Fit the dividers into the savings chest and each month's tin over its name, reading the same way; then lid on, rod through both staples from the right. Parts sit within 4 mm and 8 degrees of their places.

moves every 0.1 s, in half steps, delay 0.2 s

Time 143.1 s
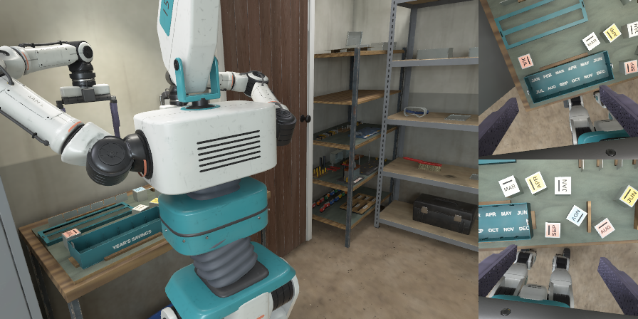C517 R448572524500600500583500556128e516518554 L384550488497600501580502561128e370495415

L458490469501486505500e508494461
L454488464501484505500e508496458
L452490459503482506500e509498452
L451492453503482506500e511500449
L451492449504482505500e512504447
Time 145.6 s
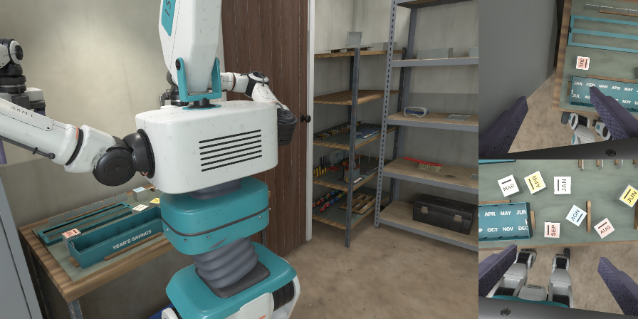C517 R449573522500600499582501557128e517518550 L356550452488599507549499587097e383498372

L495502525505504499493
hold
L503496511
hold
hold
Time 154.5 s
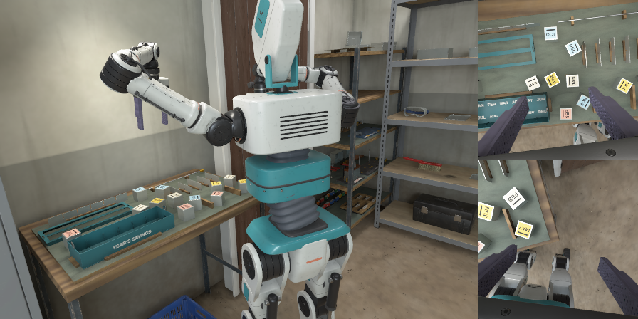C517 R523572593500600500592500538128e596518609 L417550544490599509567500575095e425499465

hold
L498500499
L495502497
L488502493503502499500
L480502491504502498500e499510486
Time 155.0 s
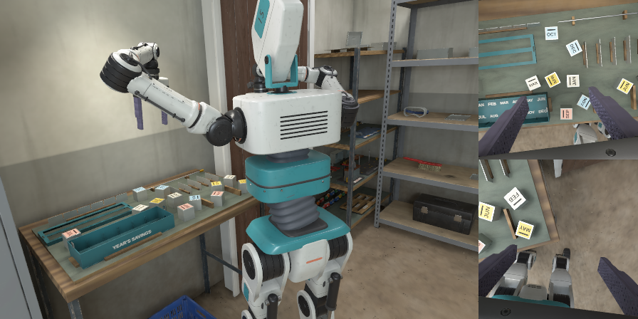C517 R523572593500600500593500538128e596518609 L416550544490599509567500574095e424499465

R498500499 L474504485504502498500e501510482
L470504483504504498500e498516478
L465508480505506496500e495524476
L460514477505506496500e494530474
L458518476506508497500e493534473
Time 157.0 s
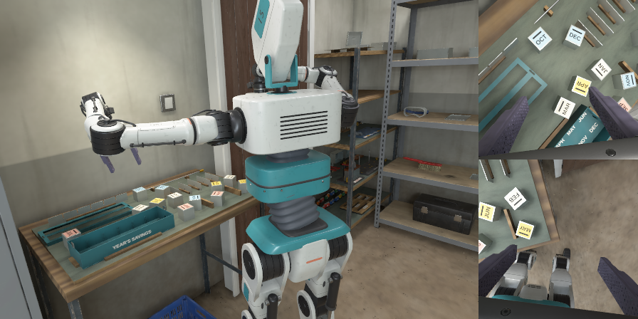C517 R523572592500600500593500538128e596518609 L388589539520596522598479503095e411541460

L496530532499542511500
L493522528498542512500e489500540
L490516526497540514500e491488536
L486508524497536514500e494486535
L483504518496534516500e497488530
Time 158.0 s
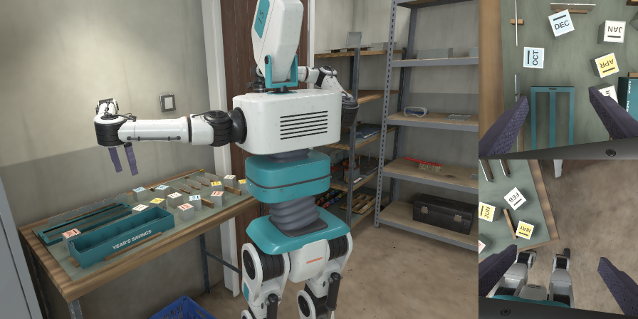C517 R523572593500600500593500538128e596518609 L381597551506600504580497439095e406539479

L487494502496514507500e499486513
L488494500496510507500
L491496500499506506500
L497498501
hold
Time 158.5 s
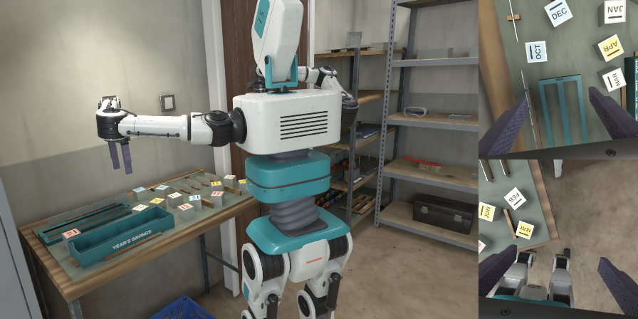C517 R523572593500600500593500538128e596518609 L378595551500600500572500431095e406536482

hold
hold
R518504501 L486514504498500499460
R542508503 L468530507498500499460
R571516508 L444554514500500500460
R594520510 L424574521500500500460
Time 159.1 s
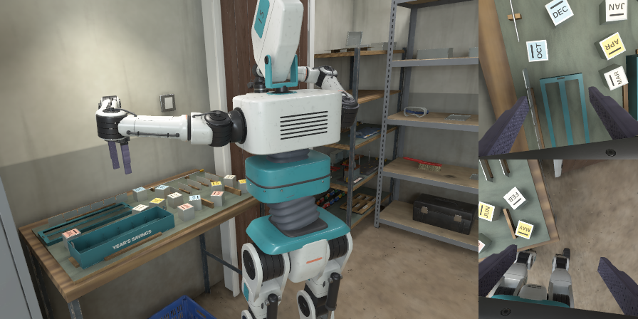C517 R527573593500600500593500538128e600519609 L374598552500600499572499430088e405536485

R602522510 L416584521500500500460
R604522511e605526473 L419584521502500501461
R607522510e608526460 L444570514
R608524509 L474550506
R610524510 L490526501
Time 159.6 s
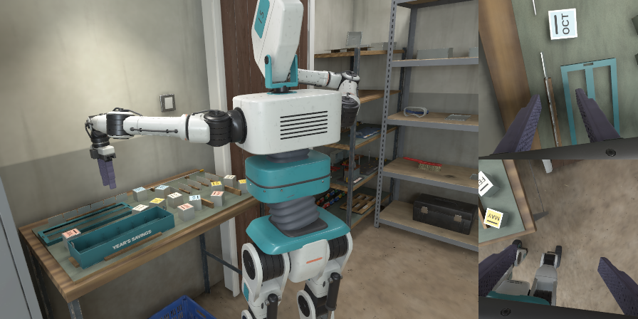C517 R552578596499600500592501538128e629527603 L356617557502600499572498431048e406541504

R610522510
R607522510
R602522510
R581518507
R554512506
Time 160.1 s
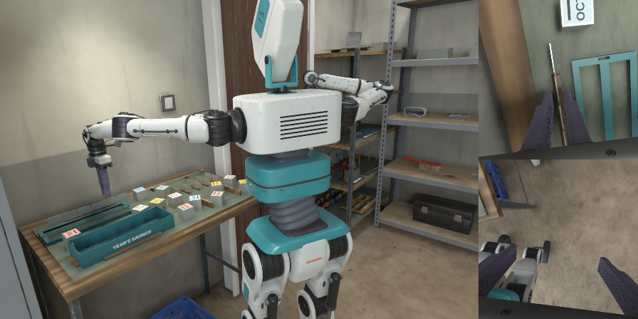C517 R584586599499600500592501538128e656538582 L354622557501600500572500430016e406543505

R526506503
hold
R500500500
hold
L500502500
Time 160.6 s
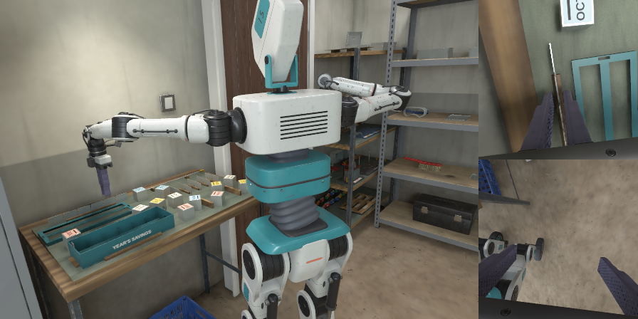C517 R592587599500600500592500538128e660541576 L354622557500600500572500430016e406543505

L500518500
L500536500
L499546502500502500500
L499544502
L498528499
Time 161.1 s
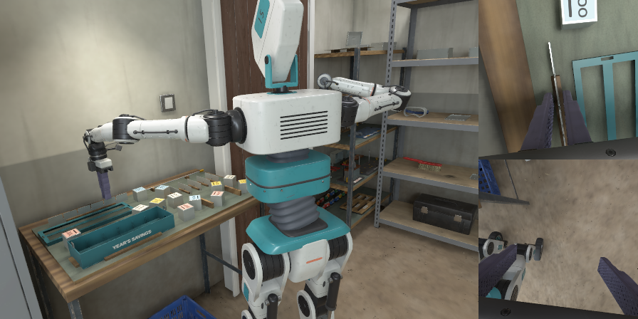C517 R592587599500600500592500538128e660541576 L354629557501600500572499430016e406546506

hold
hold
L500498500499500502484
hold
L500500500
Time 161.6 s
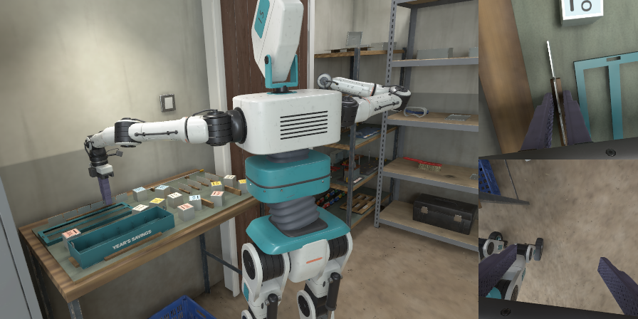C517 R592587599500600500593500538128e660541576 L354632557500600500571500430016e407548507

hold
hold
hold
L500484500e498486499
L500462500e497474494
L504428498500500500500
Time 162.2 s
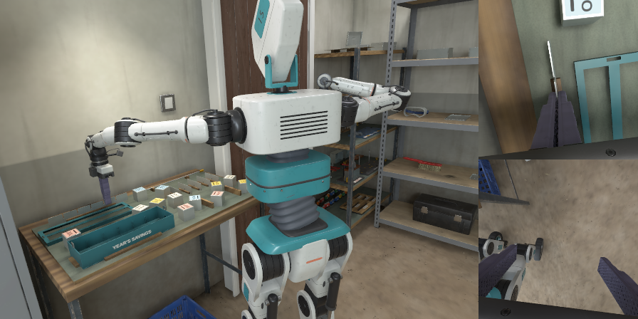C517 R592587599500600500593500538128e660541576 L354630557500600500571500430002e407547507

L510406490
L529414468
L553438443498502499500
L571468423499504497500
L584490414501506498500
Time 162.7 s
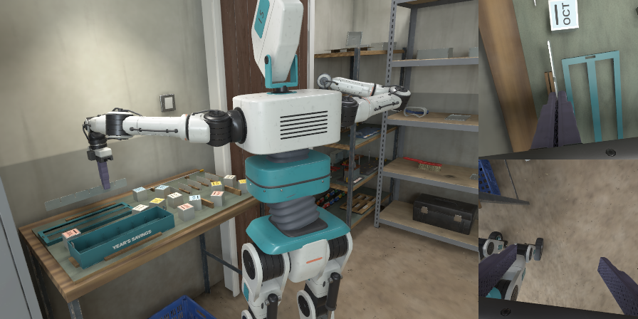C517 R592587599500600500593500538128e660541576 L360611551499600499571500430002e405538490

L589500408
L589500408498504499500
L589500408497506498500
L589500408498506496500e549552406
L587500407499506497500
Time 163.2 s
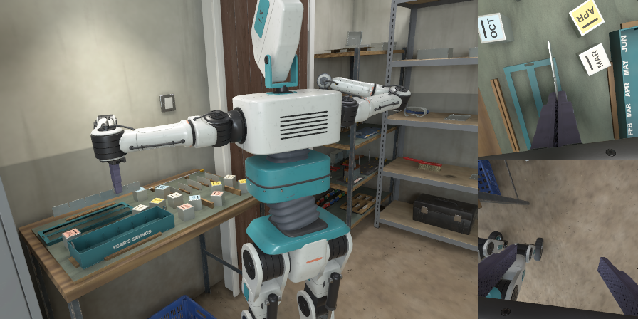C517 R592587599500600500593500538128e660541576 L384610526499600500568501426002e412548457

L588502410499506497500
L585502411497504498500e570518418
L578500420497504498500e570494425
L558498439e556474442
L533498462e537472463
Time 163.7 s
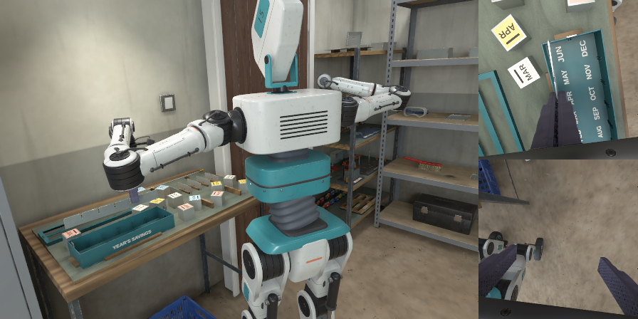C517 R592587599500600500593500538128e660540576 L407610503499600500564501424002e431557433

L515500481e516482484
L505500496e505494496
hold
hold
L498502499498502503500
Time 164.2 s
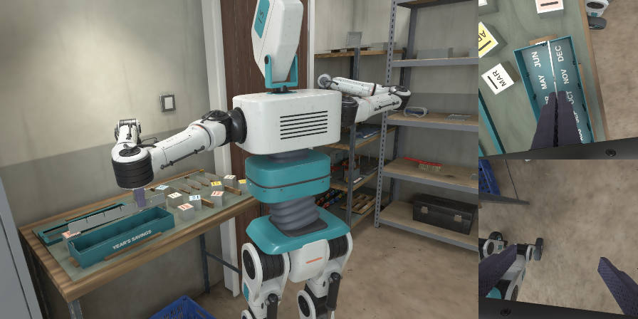C517 R592587599500600500593500538128e660540576 L412610498500600500564500423002e436553428

L497504498496502507500
L498506499493500508500
L498506499494500506500
hold
hold
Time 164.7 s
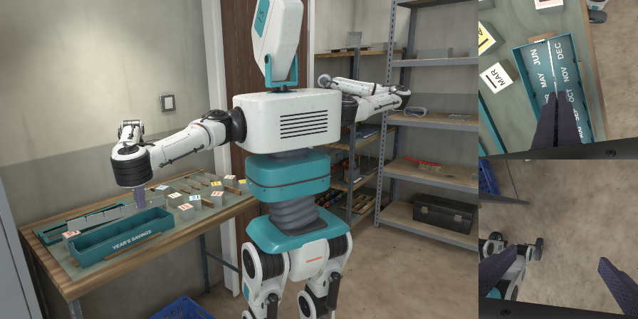C517 R592587599500600500593500538128e660540576 L411611497495600496563500423002e436552429

hold
L500516500
L501534498
L498538499499498502500
L497534501499496502500
L498526503500492500500e495506504
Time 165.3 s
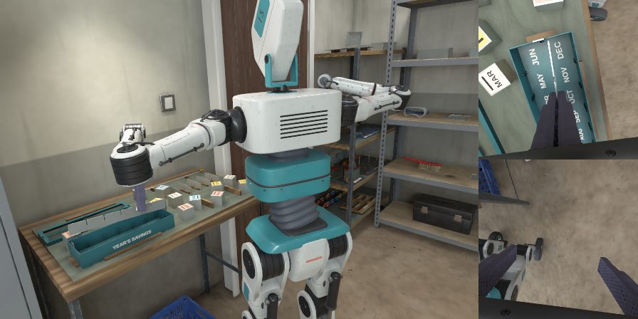C517 R592587599500600500593500538128e660540576 L411617497495600496564500423002e436551428

L497516505502488501500
L494510506499488502500
L495510504499490502500
L499508502500492500500
L501502498
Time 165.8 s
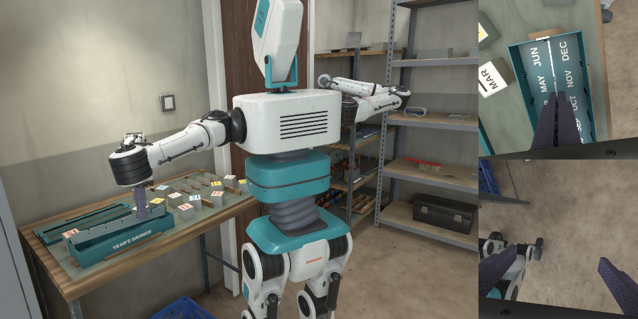C517 R592587599500600500593500538128e660541576 L410622499495600495570500428002e434552430

hold
hold
L504494498501500498500
L505488496502502497500
L506486494502506497500
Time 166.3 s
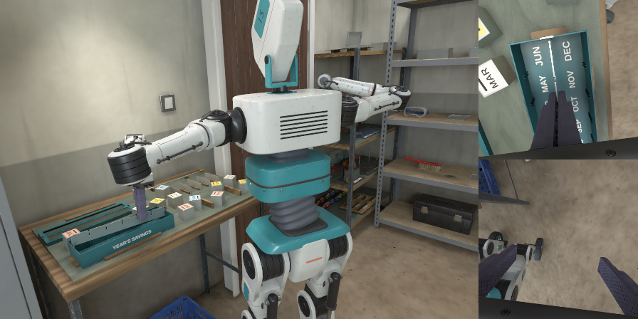C517 R592587599500600500593500538128e660541576 L410622499495600496569500428002e434552429

L506484494502508497500
L504484498501508498500
L504488498501508498500
L503492499
hold
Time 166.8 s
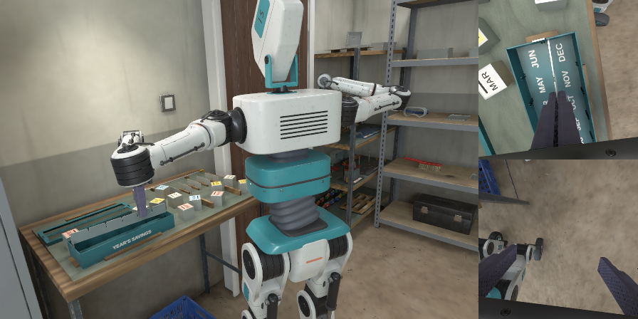C517 R592587599500600500593500538128e660541576 L411619497499600498564500423002e437552427

hold
hold
L499508502500498500500
L499516502500496500500
L496516502500492500500
L495514504502488501500
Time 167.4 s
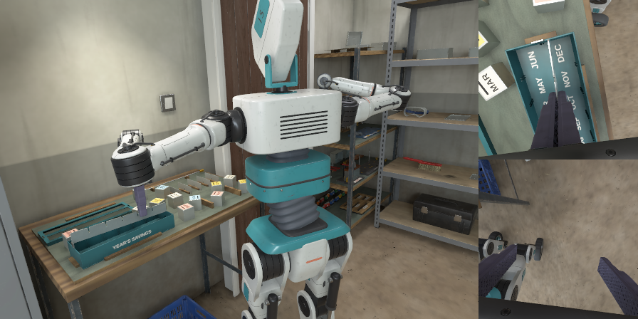C517 R592587599500600500593500538128e660541576 L411620498499600499565499424002e437552428

L494512506502488501500e497510505
L495510504499490502500e494510506
Le495502504
hold
L500498500500500500500
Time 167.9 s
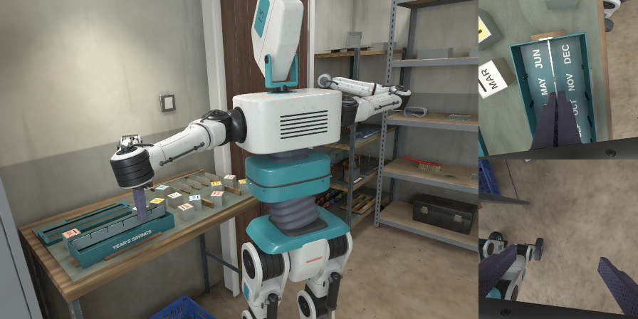C517 R592587599500600500593500538128e660540576 L410624499499600499572500430002e436553429

hold
hold
L500502500
L500506500500498500500
L500508500
